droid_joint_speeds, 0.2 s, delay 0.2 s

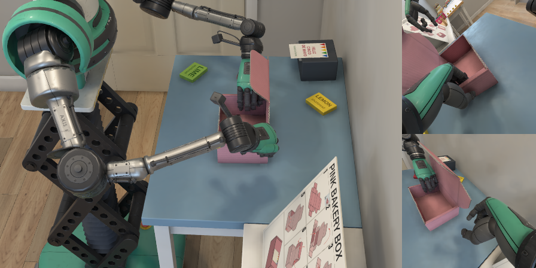R joints 28 53 -25 97 89 -68 -9, 472 -214 1003, -25 35 -90, 83 56 -1, 12, tips 15 28 124, 15 66 125, 7 43 74, -10 40 66, -21 39 60. L joints 33 30 -40 85 78 -75 -64, 446 85 889, -3 -7 -100, 2 100 -7, 3, tips 17 -36 122, 22 -54 126, 4 -54 125, -12 -55 121, -28 -56 108. Torso joints 368. Base. Camera 493 -1341 2080, -9 73 -67, 100 8 -5

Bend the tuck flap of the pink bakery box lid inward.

[-0.02, 0.02, 0.01, 0.02, 0.01, 0.01, -0.01, 0.87, 0.000, 0.000, 0.000, 0.000, 0.000, 0.000, 0.000, 0.000, 0.000, 0.000, 0.000, 0.000, 0.000, 0.000, 0.000, -0.01, 0.01, 0.00, 0.03, -0.01, 0.00, 0.02, 1.00, 0.000, 0.000, 0.000, 0.000, 0.000, 0.000, 0.000, 0.000, 0.000, 0.000, 0.000, 0.000, 0.000, 0.000, 0.000, 0.000, 0.000, 0.000, 0.00]
